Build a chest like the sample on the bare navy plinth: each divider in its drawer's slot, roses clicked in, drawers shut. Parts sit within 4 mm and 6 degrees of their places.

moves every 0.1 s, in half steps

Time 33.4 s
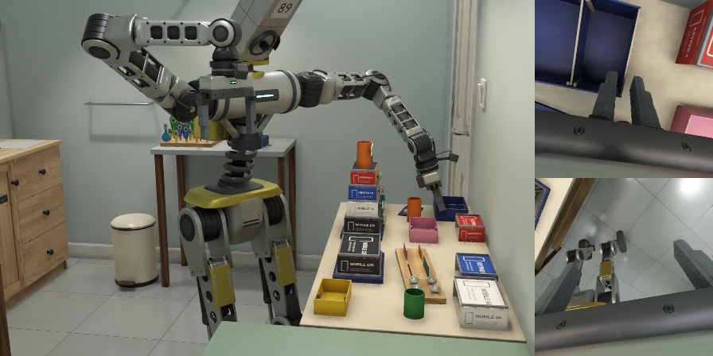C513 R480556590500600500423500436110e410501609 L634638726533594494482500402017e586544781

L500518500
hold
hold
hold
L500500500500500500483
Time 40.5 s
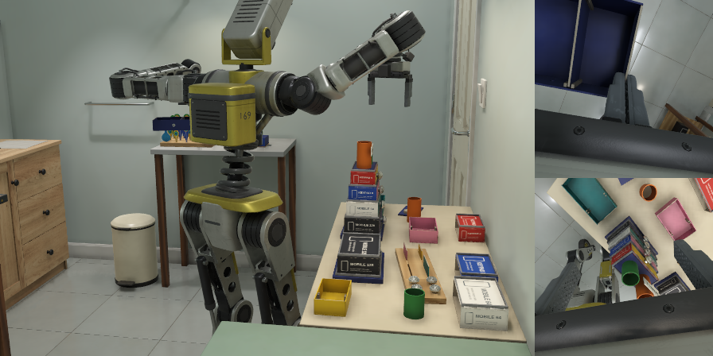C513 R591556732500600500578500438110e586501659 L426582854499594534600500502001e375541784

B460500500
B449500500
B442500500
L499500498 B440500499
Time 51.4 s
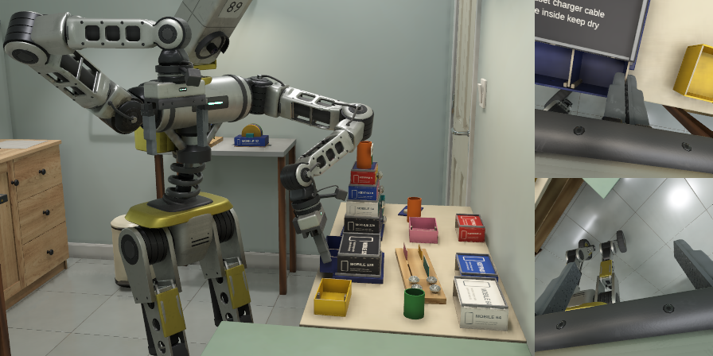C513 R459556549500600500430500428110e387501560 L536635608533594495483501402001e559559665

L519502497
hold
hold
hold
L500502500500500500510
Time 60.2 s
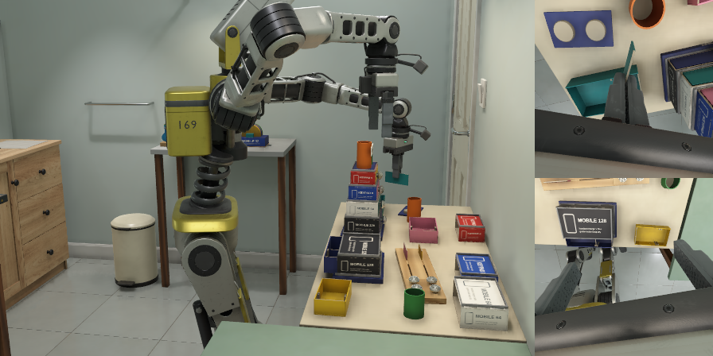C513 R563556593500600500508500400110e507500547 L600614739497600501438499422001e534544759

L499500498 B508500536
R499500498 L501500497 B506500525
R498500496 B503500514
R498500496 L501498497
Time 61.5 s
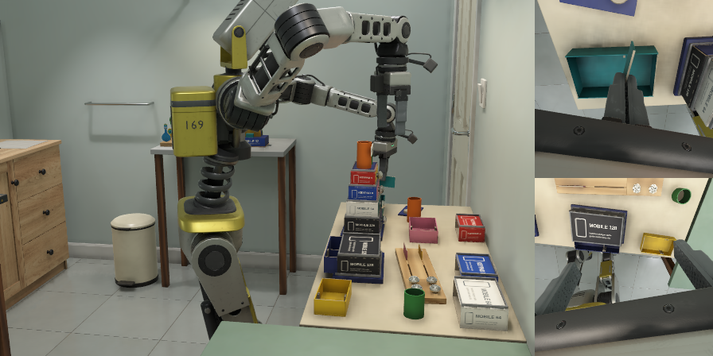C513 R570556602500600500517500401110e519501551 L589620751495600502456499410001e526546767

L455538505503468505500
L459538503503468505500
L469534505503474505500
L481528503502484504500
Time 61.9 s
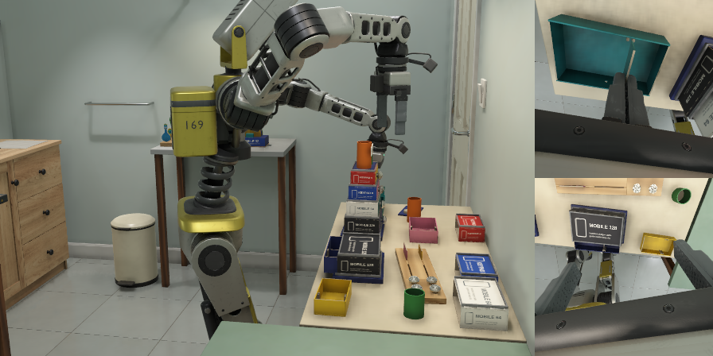C513 R570556602500600500517500401110e519501551 L582627752490600503476500403001e522549770

L491518500499492503500
hold
L500500500500500500500
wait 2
L502504499
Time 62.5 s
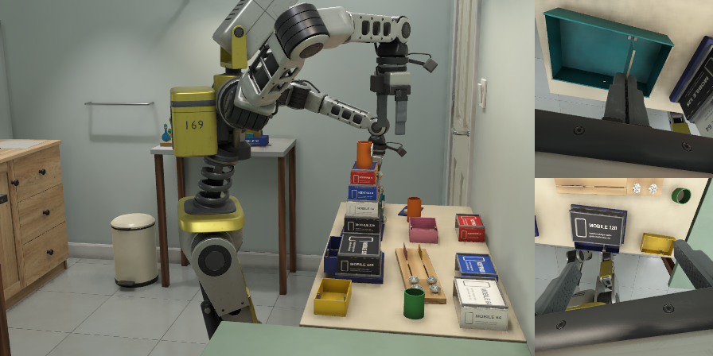C513 R570556602500600500517500401110e519501551 L581629752490599502478500402001e522550770

L502508499499500498500
L502512499
L500512500
L500510500
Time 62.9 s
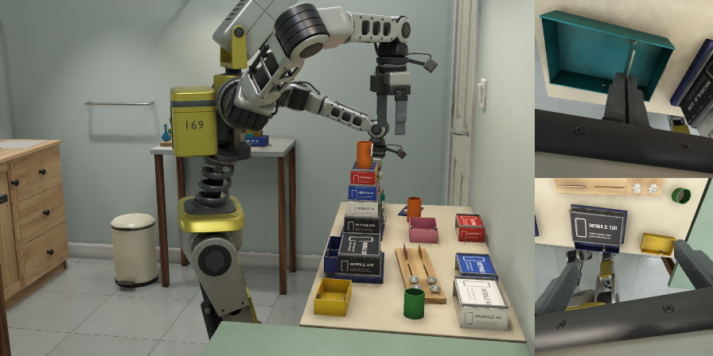C513 R570556602500600500517500401110e519501551 L581631752490600502479500402001e522551770

L500506500
L502504499
L502504499
L502502499
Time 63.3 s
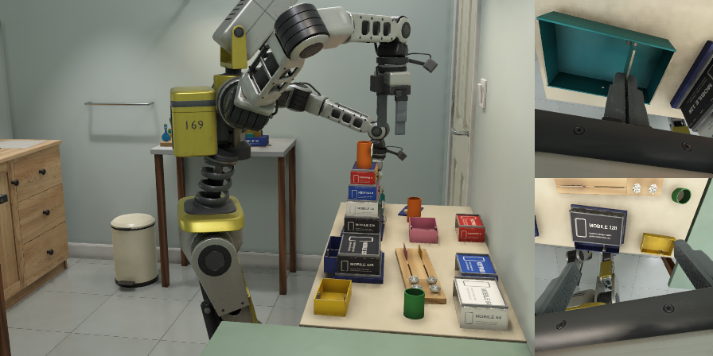C513 R570556602500600500517500401110e519501551 L582632752490600502478500402001e522552769

L502502499501500497500
L500502500500500496500
L498504501499500494500
L498504501498500492500e489494510
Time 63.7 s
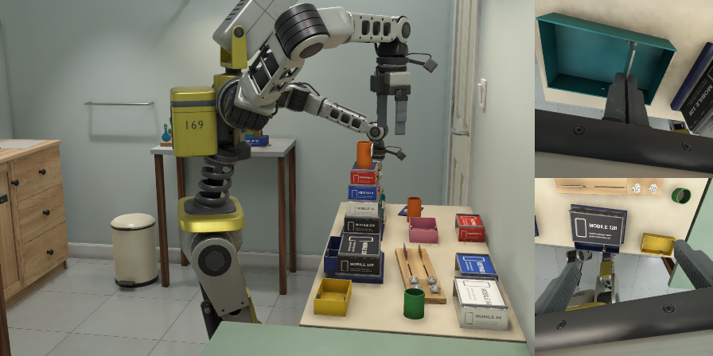C513 R570556602500600500517500401110e519501551 L582633752493600502478500402001e521552770

L500504500498500492500
L498506501499500494500
L498508501499500494500
L498508501498500492500
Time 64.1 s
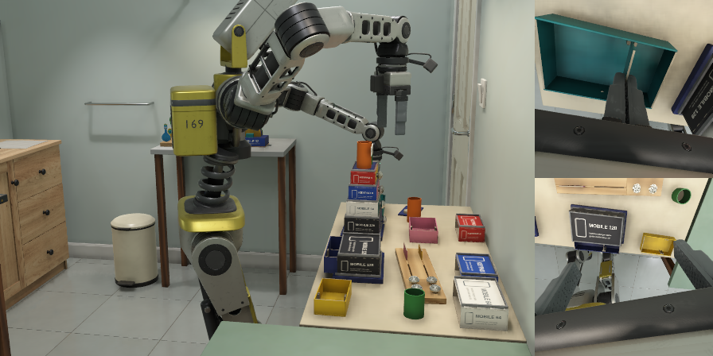C513 R570556602500600500517500401110e519500551 L581634752499600501478500402001e519551772

L498510501
L498512501
L502512499
L502512499
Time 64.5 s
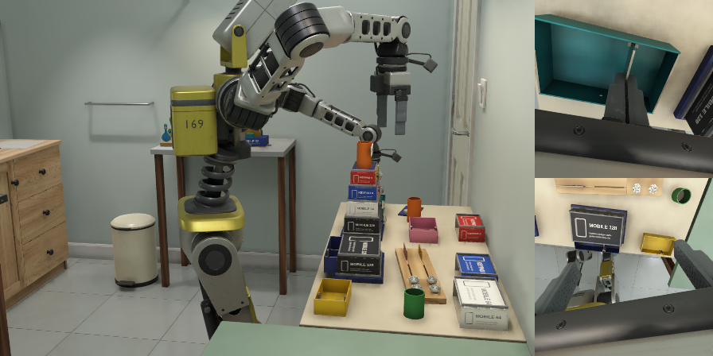C513 R570556602500600500517500401110e519500551 L581636752501600500478500402001e518552773

L500510500
L498510501
L500512500
L500512500
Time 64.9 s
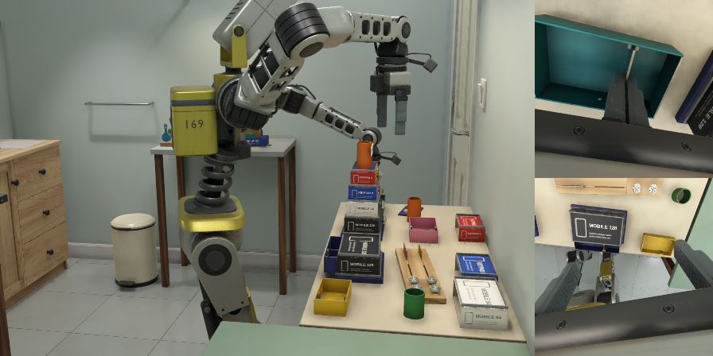C513 R570556602500600500517500401110e519500551 L581639752501600500478500402001e518554772

L500512500
L500510500
L500508500
hold
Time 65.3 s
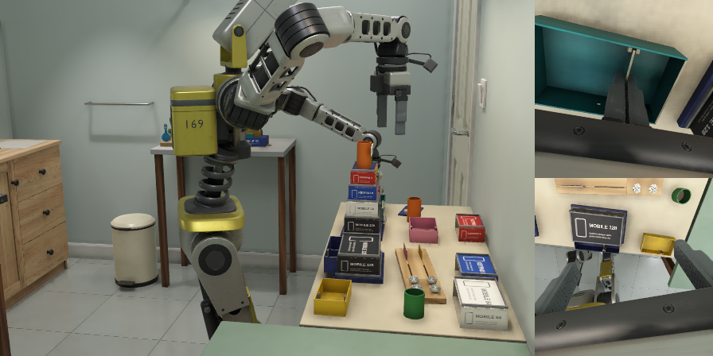C513 R570555602500600500517500401110e519500551 L581641752501600500479500402001e519555772

hold
L500502500500500500515
hold
hold
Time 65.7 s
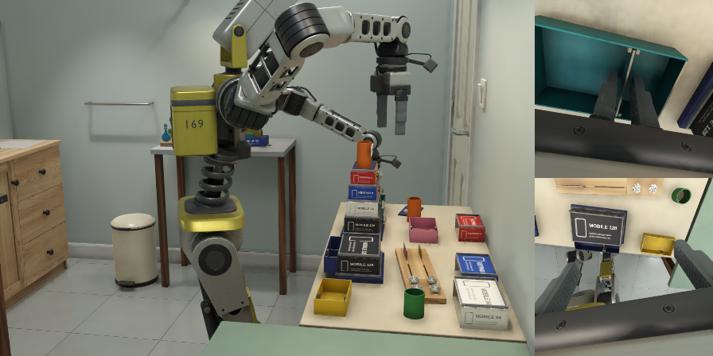C513 R570556602500600500517500401110e519500551 L581641752501600500479500402016e519555772

hold
hold
L500488500
L500474500
L500460500
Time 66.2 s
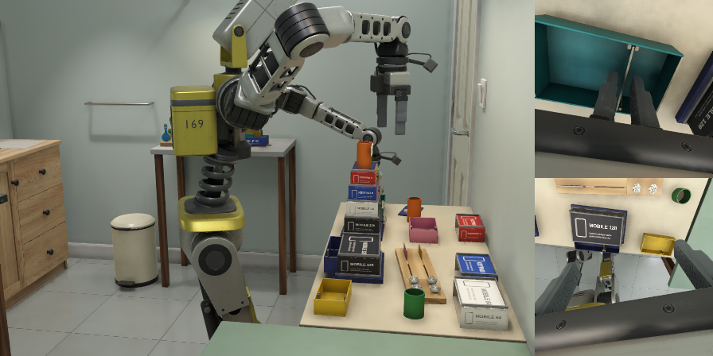C513 R570556602500600500517500401110e519500551 L581639752501600500478500402016e518554772

L500454500
L500456500
L500462500e497476506
L500476500
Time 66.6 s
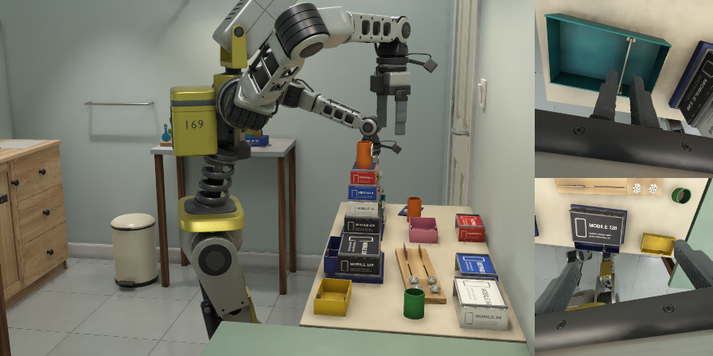C513 R570556602500600500517500401110e519500551 L581628752501600500479500402016e517549774

L500490500
hold
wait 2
R500500500502502499500
R499502503504504500500
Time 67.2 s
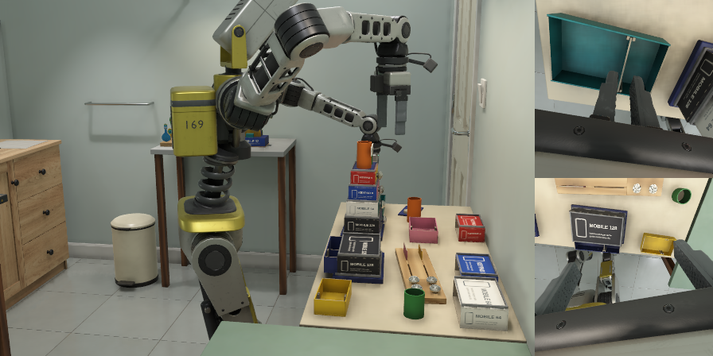C513 R570555602500600501516501401110e519501551 L581628752501600500479500402016e517548774

R496502505510508502500e493504495
R495502507515514503500
R497500511520518503500e483506489
R496502514524522503500e477504487
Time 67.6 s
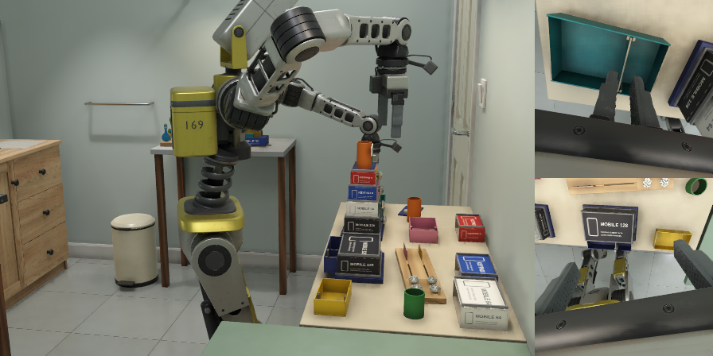C513 R569556603499599511506511401110e516502549 L581628752501600500479500402016e517548774

R495498516529524503500e476508483
R497496520534528505500e474514480
R499494523539534506500e473520478
R503488528543538509500e472524476
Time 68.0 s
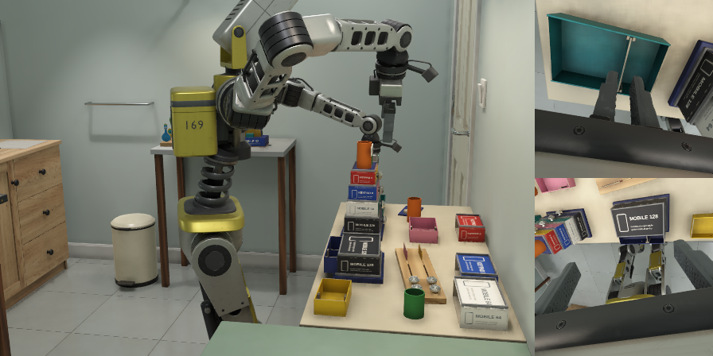C513 R568555607500595532488532406110e510505544 L581628752501600500479500402016e517548774

R507482530547540512500e472526476
R511476530552544513500e472532476
R516470530557546518500e471536475
R522462529561546522500e476540476
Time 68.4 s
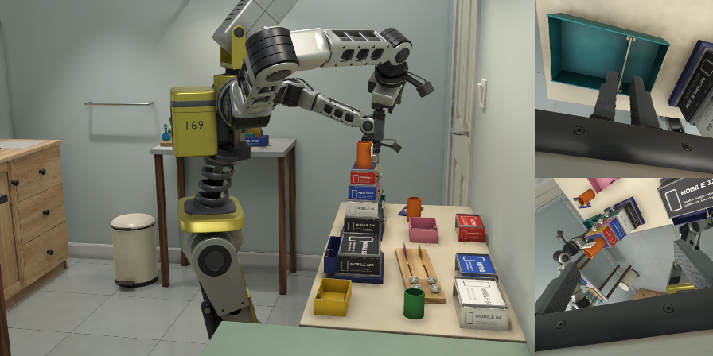C513 R571550614509573568453563438110e504511539 L581628752501600500479500402016e517548774

R528456524565548525500e479546477
R536454517568548530500e482550478
R542454512569548536500
R547456504570546542500
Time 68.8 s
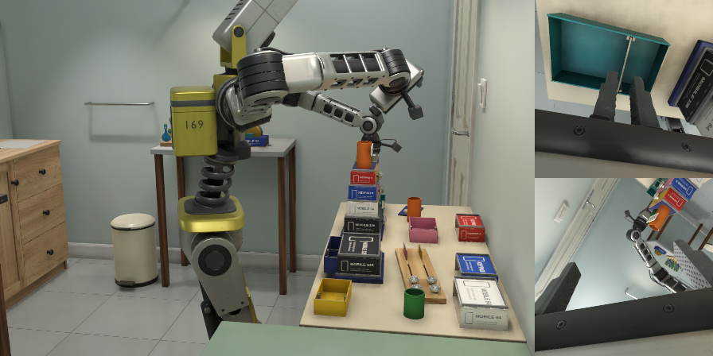C513 R577541618524541588428568488110e500522535 L581628752501600500479500402016e517548774

R552460500572542546500
R556470495572540550500e509558491
R557486493568538557500e512558493
R558500494567534562500e521552498
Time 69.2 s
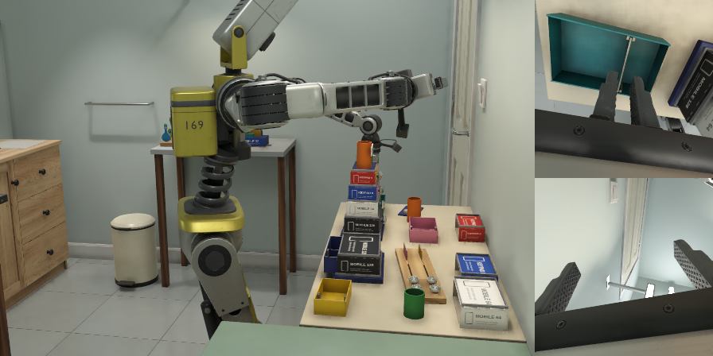C513 R591534617548502588414520547110e502534533 L581628752501600500479500402016e517548774

R560516498565530568500e530544500
R560536502561528574500
R558556503555528579500
R553576506551528584500
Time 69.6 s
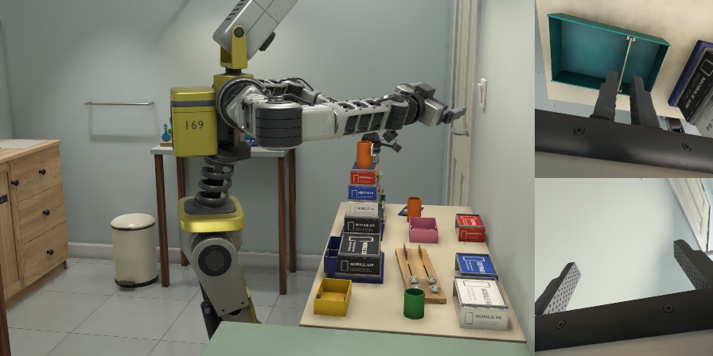C513 R603541618568496573435450558110e508543534 L581628752501600500479500402016e517548774

R544592506546530587500
R532610506539530592500e538508512
R516624505533532593500e538502512
R498630501526538593500e535498511
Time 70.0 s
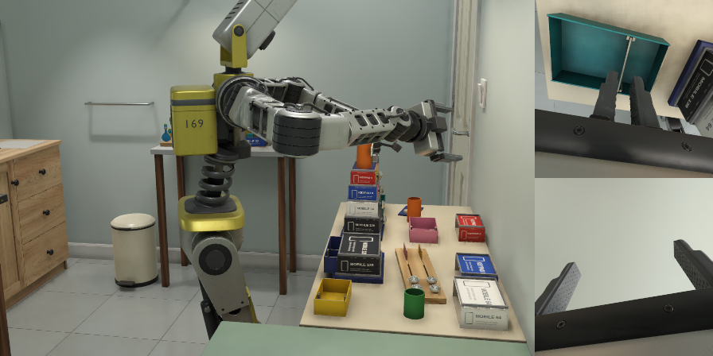C513 R610561619577521561488411545110e517546536 L581628752501600500479500402016e517548774

R480632497519540592500e533498512
R461626491512540587500e532494513
R447616485506540580500e529488512
R438600481499538575500e526488511
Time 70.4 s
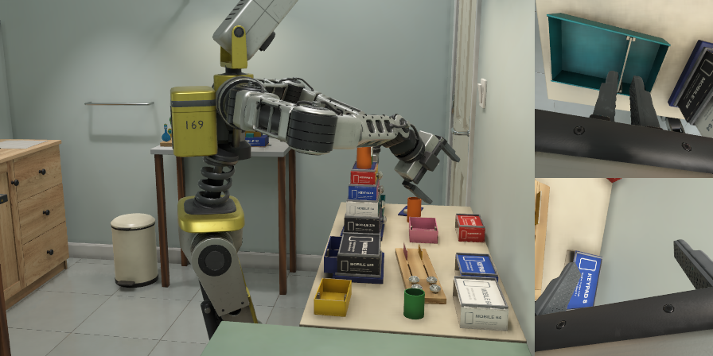C513 R603591617562567542564427523110e523545539 L581628752501600500479500402016e517548774

R431586475492538567500e526486511
R426572471487536561500e523486510
R427556468486534555500e520484512 Le500502500
R432544466484530547500e517484511 Le500502500
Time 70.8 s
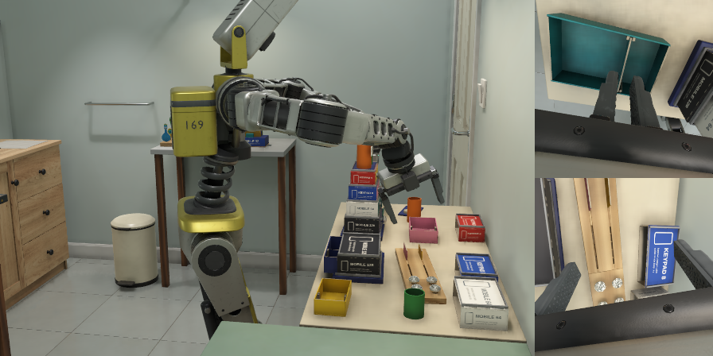C513 R587607611532592523594466504110e528542542 L581628752501600500479500402016e517548774

R439532466483526541500e515482512
R444522471483524536500e514486509
R451514471484520529500e512488510
R460510476484516522500e511490508
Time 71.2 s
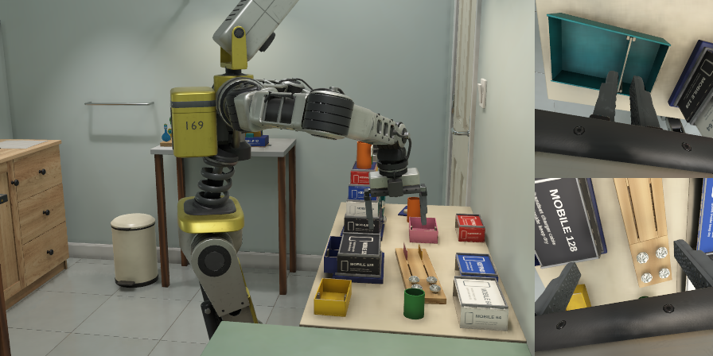C513 R575613605509599507599492488110e531538543 L581628752501600500479500402016e517549775

R470506482489512517500e507492505
R480504488492508511500e504496503
R489500492497504506500e501498502
hold
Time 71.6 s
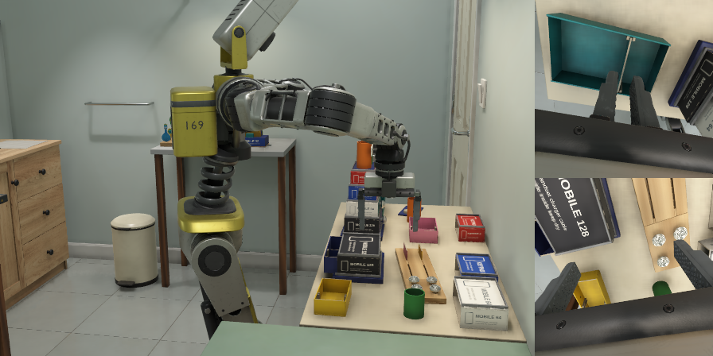C513 R570614602501600500598499482110e532537544 L581628752501600500479500402016e517549775

hold
hold
R518500482499500498496
R539500462
